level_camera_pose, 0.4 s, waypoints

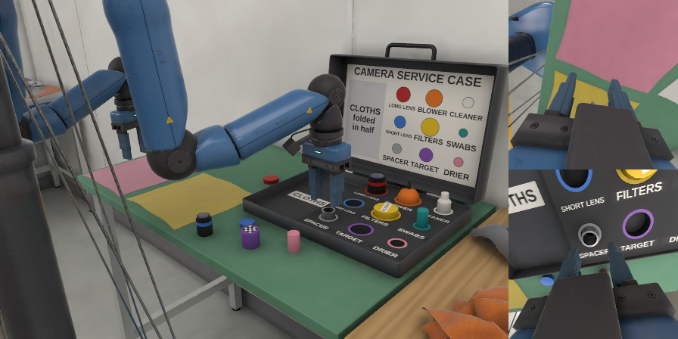R 130 416 895, 0 100 0, 66 0 -75, 44. L -356 395 1215, 0 100 0, 58 0 81, 51. Base. Camera 498, -2 36 93, 100 6 0
R532604474500600500566500425044 L411599554500600500558500581051 B500500500

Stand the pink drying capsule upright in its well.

R531604483500600500571500430044 B500500463
